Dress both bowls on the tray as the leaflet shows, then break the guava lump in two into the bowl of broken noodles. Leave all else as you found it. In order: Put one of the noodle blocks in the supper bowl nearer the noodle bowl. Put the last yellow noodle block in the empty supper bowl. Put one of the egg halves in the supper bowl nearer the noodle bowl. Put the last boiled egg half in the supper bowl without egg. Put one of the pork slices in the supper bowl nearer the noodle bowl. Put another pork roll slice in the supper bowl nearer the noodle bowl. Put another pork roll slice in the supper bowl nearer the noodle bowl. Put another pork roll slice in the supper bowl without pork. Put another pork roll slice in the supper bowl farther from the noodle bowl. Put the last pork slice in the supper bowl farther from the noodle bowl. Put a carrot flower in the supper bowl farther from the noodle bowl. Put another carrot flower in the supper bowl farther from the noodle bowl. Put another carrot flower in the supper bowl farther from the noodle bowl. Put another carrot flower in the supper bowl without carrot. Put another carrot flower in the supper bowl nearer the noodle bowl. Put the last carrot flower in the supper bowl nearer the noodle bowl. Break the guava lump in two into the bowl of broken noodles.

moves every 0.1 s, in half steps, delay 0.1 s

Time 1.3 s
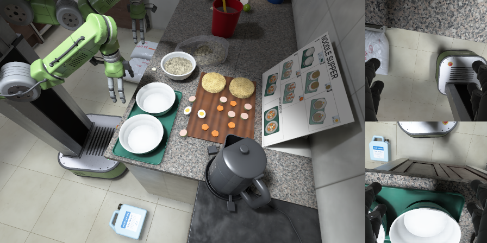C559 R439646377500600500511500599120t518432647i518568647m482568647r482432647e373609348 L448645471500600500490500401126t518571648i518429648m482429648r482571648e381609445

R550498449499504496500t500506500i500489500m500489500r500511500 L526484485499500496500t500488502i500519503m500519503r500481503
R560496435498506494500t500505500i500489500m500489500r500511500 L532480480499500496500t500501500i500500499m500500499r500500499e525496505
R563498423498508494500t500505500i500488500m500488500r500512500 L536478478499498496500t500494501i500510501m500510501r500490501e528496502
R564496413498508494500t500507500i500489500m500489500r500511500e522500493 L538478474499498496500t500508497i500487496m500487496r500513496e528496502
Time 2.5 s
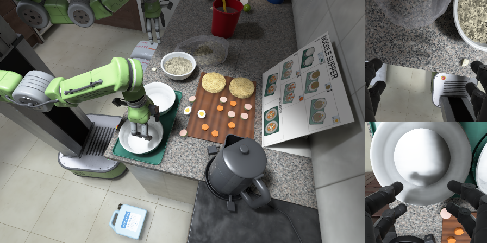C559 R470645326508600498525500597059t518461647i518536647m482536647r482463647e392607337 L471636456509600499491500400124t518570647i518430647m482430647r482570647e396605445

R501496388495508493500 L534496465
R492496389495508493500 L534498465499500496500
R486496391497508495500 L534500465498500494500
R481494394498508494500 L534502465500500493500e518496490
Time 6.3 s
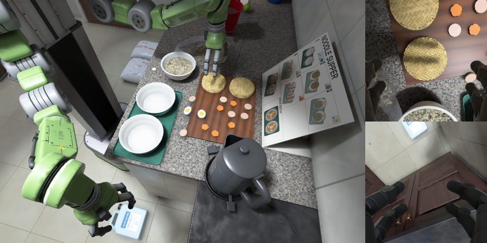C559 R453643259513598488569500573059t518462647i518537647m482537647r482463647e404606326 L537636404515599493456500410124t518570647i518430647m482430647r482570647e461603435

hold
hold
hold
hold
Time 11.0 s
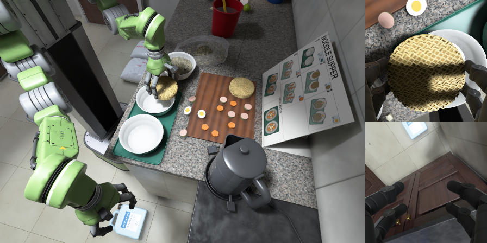C559 R454643259513599489568500573059t518462647i518537647m482537647r482463647e404606326 L478645377507600494432501426102t518559648i518441648m482443648r482558648e432611439

L470564489499506503500
L485550496500504500500
L493534500e496508505
L496518501e496500505
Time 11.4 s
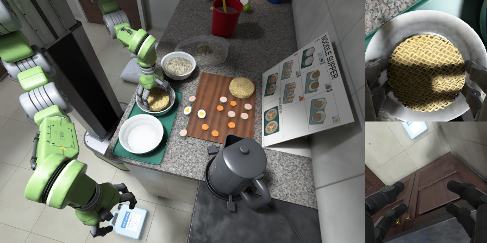C559 R454643259513599488568500573059t518462647i518537647m482537647r482463647e404606326 L471658373505600495429501430102t518559648i518441648m482443648r482558648e429617440

L498508501498500501500e499498503
L499502503
hold
hold
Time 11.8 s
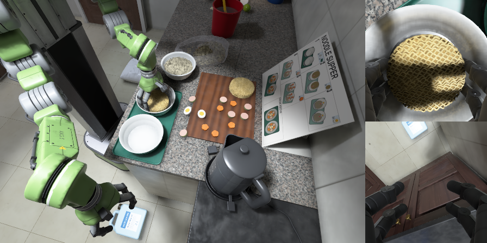C559 R454643259513599489568500573059t518462647i518537647m482537647r482463647e404605326 L471661373505600495429500430102t518559648i518441648m482443648r482558648e429617441

Lt500494501i500510501m500509501r500489501
L499496503t500498501i500503501m500503501r500496501
L499494503t500501500i500499500m500499500r500501500
L498492501t500501500i500499500m500499500r500501500
L498486501t500502500i500499500m500499500r500502500
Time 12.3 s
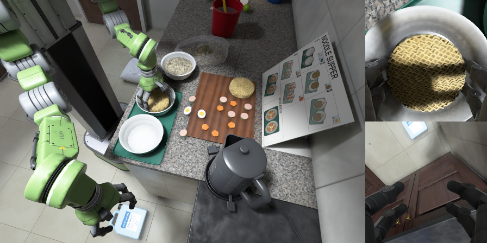C559 R454643259513599488568500573059t518462647i518537647m482537647r482463647e404605326 L471660373505600495429500430105t519561648i518439648m482441648r482560648e429617441

L499480503t500502500i500498500m500498500r500502500
L499470503t500507499i500494500m500494500r500506500
L499458503t500508499i500491499m500491499r500509499
L498448501i500494499m500493499r500507499
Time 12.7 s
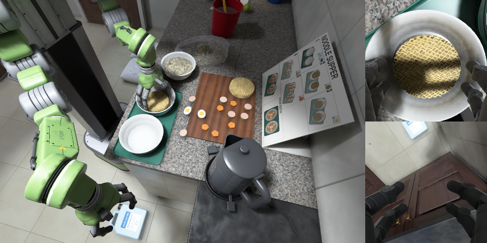C559 R454643259513599488568500573059t518462647i518537647m482537647r482463647e404605326 L471656373505600495429500430115t519566647i518435648m482436648r482564648e429615440

L503446505m500496499e507480488
L531462510m500498499e516492484
L565480516i500499500e525496480
Re502498499 L591492523499500498500e536500478
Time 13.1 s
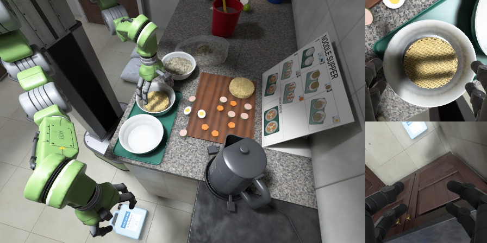C559 R454643259513599488568500573059t518462647i518537647m482537647r482463647e404606326 L475647374505600495429500430124t519571647i518431647m482431647r482569647e431611438

L603494526498500497500
L609496528
L609496528498500497500
L609498528497500495500
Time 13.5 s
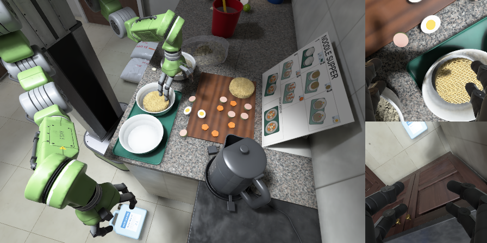C559 R454643259513599488568500573059t518462647i518537647m482537647r482463647e404606326 L497646379505600494428499430125t519571647i518430647m482430647r482569647e440610434

L609498528
L609498528497500495500
L609498528495500493500
L610500529
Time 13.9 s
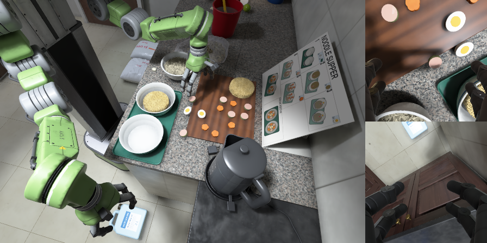C559 R454643259513599488568500573059t518462647i518537647m482537647r482463647e404606326 L519646384506599492428499430125t519571647i518430647m482430647r482570647e453609430

L610500529498500494500
L609500528495500493500
L607502526
L607508526495498493500
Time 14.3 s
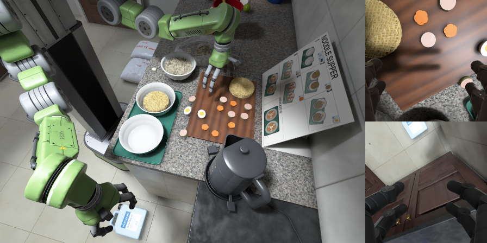C559 R454643259513599488568500573059t518462647i518537647m482537647r482463647e404606327 L542646389508599489428499430125t519571647i518430647m482430647r482570647e468606428

L605516525
L595526525498500494500
L581530522498500494500
L559534515498500494500
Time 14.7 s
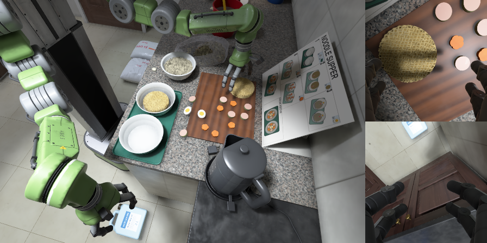C559 R454643259513599488568500573059t518462647i518537647m482537647r482463647e404606327 L563650394510599488429499430125t519571647i518430647m482430647r482570647e484600428

L538534510
L519528506
L508518502
L500510500
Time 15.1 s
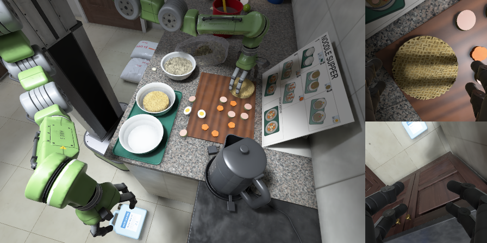C559 R454643259513599488568500573059t518462647i518537647m482537647r482463647e404606327 L571657396511599488429499430125t519571647i518430647m482430647r482570647e490598428

hold
hold
hold
hold
L498514501t500496500i500502500m500503500r500498500
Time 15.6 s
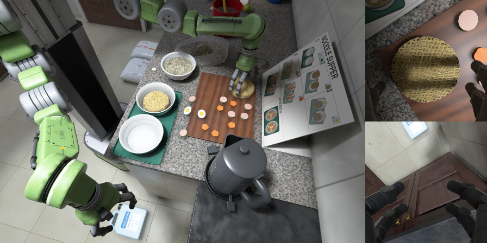C559 R454643259513599488568500573059t518462647i518537647m482537647r482463647e404606327 L571658396512599488429500430125t519571647i518430647m482430647r482570647e490599428

L498528501t500491500i500508500m500509500r500493500
L497530502t500488500i500511500m500512500r500489500
L498520501t500490500i500511500m500510500r500489500
L498510501i500503500m500499500r500497500
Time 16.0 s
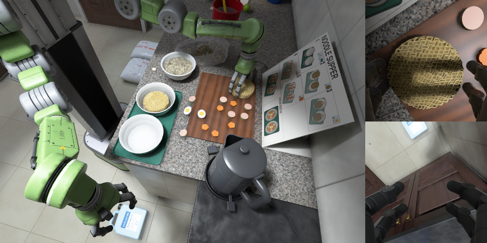C559 R454643259513599488568500573059t518462647i518537647m482537647r482463647e404606327 L571662396512599488429500430109t519562647i518437647m482438647r482563647e490600428

Lt500503501i500502501m500504501r500498501
L497504502t500499502i500509502m500512502r500491502
Lt500494502i500518502m500521502r500484502
Lt500490501i500519501m500520501r500481501
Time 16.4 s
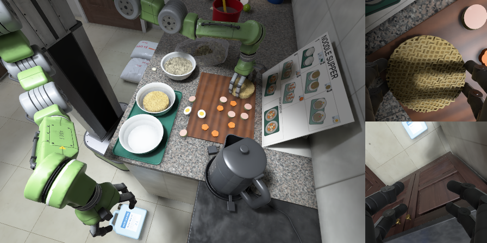C559 R454643259513599488568500573059t518462647i518537647m482537647r482463647e404606327 L571663396512598488429500430106t519562647i518440647m482440647r482560647e490600428

L496500501t500491501i500516501
L496492501r500481501
L494480499
L488460493
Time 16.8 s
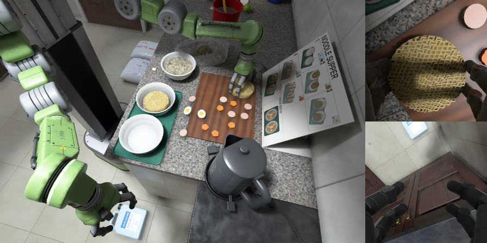C559 R454643259513599488568500573059t518462647i518537647m482537647r482463647e404606327 L571663396512599488429500430101t519560648i518443648m482443647r482559647e490600428

L478446489
L459438479500502500500e475502493
L441438470501502502500e471508486
Re505506497 L425446457502502503500
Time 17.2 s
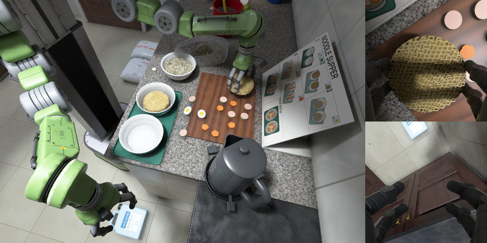C559 R454643259513599488568500573059t518462647i518537647m482537647r482463647e404605327 L565652393513598487428500430101t519560648i518443648m482443647r482559647e486600427

L414458449502502503500
L407472445502502503500
L404482445502502503500
L404490445
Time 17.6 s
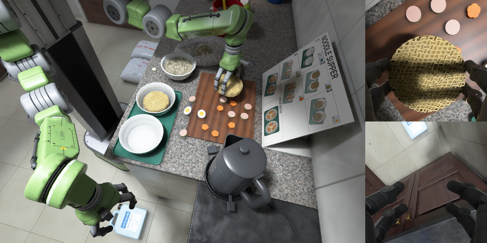C559 R454643259512599488568500573059t518462647i518537647m482537647r482463647e404606326 L548644382512599489427501431101t519560648i518443648m482443647r482559647e476603424

L404496445501502504500
L403498443502502506500
L403500443503502505500
L403500443502502503500
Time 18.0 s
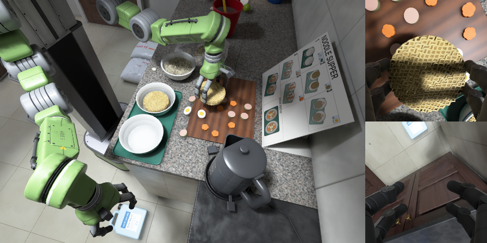C559 R454643259513599488568500573059t518462647i518537647m482537647r482463647e404606326 L528643370510599490427500432101t519560648i518443648m482443647r482559647e464605421

L403500443502504503500e457506483
L403498443e462504483
L403498443501502504500e465502480
Re502500499 L404498445501502504500e463494482
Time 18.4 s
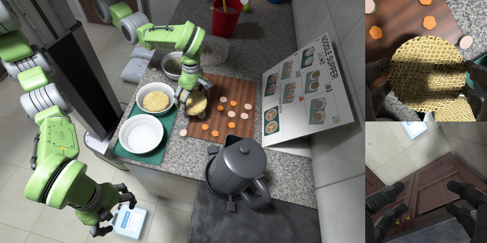C559 R454643259513599488568500573059t518462647i518537647m482537647r482463647e404606326 L508644358509599491425501434101t519560648i518443648m482443647r482559647e454606418

L402500446502502503500
L402500446502502503500
L404498445
L404498445501502502500
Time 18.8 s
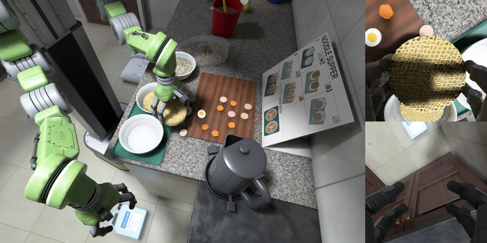C559 R454643259513599489568500573059t518462647i518537647m482537647r482463647e404606326 L488644346507600493424501435101t519560648i518443648m482443647r482559647e446605414

L405500446501502502500
L409512448501502504500
L416526451501504504500
L436550464
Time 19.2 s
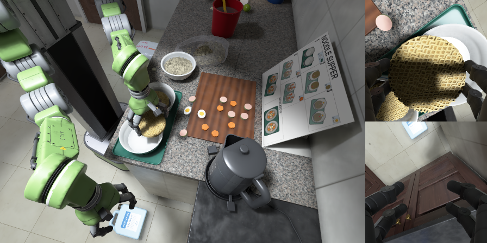C559 R454643259513599488568500573059t518462647i518537647m482537647r482463647e404606326 L468646334505600494424500435101t519560648i518443648m482443647r482559647e440603409

L458562478
L479558490
L491546497
L496530501
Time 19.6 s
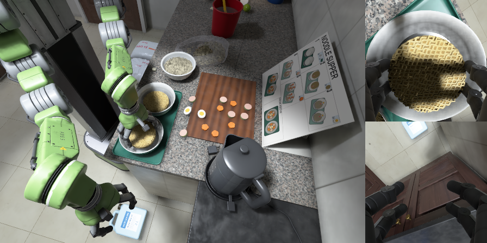C559 R454643259513599488568500573059t518462647i518537647m482537647r482463647e404606326 L460657329505600495423500436101t519560648i518443648m482443647r482559647e436606406

L497518502
L499508503
hold
hold
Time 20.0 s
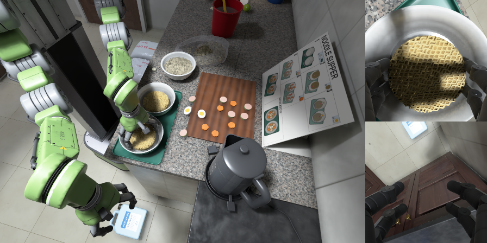C559 R454643259513599488568500573059t518462647i518537647m482537647r482463647e404606326 L460661330505600494423500436101t519560648i518443648m482443647r482559647e436609407

hold
L498498501t500496501i500507501m500508501r500491501
L498496501t501500500i500500501m500500501r500500501
L498494501t500501500i500499500m500499500r500501500
L498490501t500502500i500499500m500499500r500502500
L498484501t500503500i500499500m500499500r500503500
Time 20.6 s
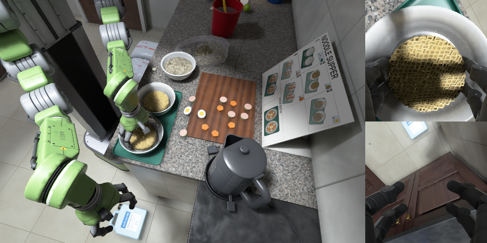C559 R454643259513599488568500573059t518462647i518537647m482537647r482463647e404606326 L460661329505600494423500436104t519561648i518440648m482440647r482560647e436608407

L499478503t500504500i500499500m500499500r500503500
L499468503t500509499i500491500m500490500r500510499
L498460504t500510498r500510499
L499450503t500509498i500493499m500493500r500506499
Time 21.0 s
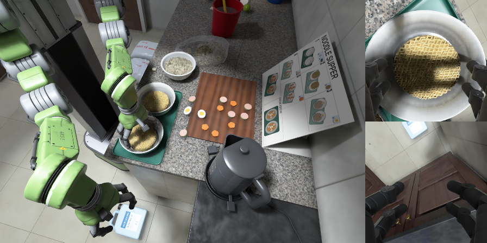C559 R454643259513599488568500573059t518462647i518537647m482537647r482463647e404606326 L460655329505600494423500436115t519566648i518435648m482434647r482566647e436607407

L498446501
L499458503t499500500
L498476504t500497501
L499490503t500496501
